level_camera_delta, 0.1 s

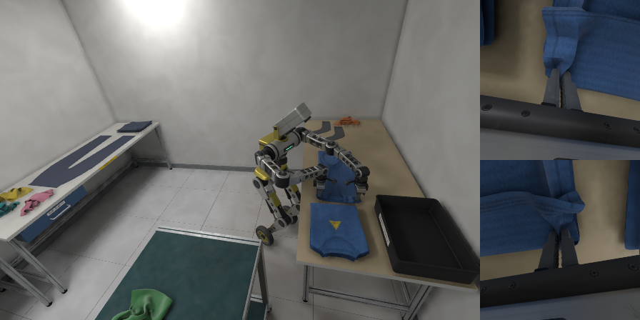R 406 1082 1157, 0 100 0, -26 0 -97, 6. L 627 1082 1090, 0 100 0, 26 0 97, 5. Base. Camera 1913, -7 54 84, 99 13 0

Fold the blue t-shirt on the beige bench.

R499487498500500500499 L499487497500500500495 B500500500
